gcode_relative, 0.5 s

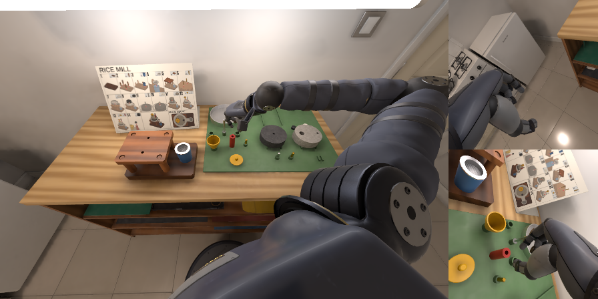R 452 -322 140, 10 -19 -98, 94 35 3, 11, tips 15 28 124, 15 65 126, 6 44 74, -10 40 66, -21 39 60. L 301 500 201, 0 0 -100, -88 -48 0, 37, tips 15 -11 124, 15 -83 125, 6 -44 74, -10 -40 66, -21 -39 60. Base. Head -34 52. Camera 113 -43 550, 52 -34 -78, -56 -83 0

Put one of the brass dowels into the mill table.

T1 G91 G1 X-84.7 Y-80.1 Z-15.2 A4.6 B2.4 C9.6 S11.0
T2 G91 G1 X0.0 Y0.0 Z0.0 A0.0 B0.0 C0.0 S37.2
